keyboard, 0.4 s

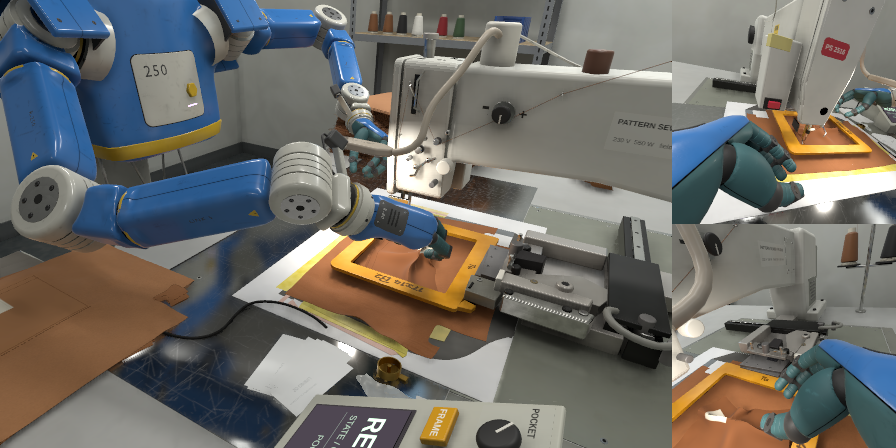R 125 304 565, 29 69 67, 91 0 -40, 31, tips 15 24 125, 21 70 125, 4 70 125. L 64 310 898, -37 57 -73, -89 0 45, 14, tips 15 -32 125, 21 -61 126, 4 -61 125. Base. Camera 1245, 2 44 90, 100 -3 0

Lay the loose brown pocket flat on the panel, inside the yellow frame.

R> d14 f24 w47 i2 q11 l2
